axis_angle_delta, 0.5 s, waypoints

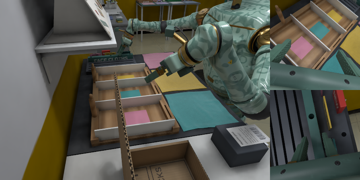R 658 -358 70, 50 -2 -86, -5 -100 -1, 35. L 601 274 242, 35 -61 -71, -87 -50 1, 110. Base. Camera 800 751 522, -18 -80 -57, -97 23 -1

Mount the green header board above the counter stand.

right position: 0.5 0.0 -2.6; rotation: -0.99 0.10 -0.01 0.4
left position: 0.0 0.0 0.0
base: 0.0 0.0 0.0
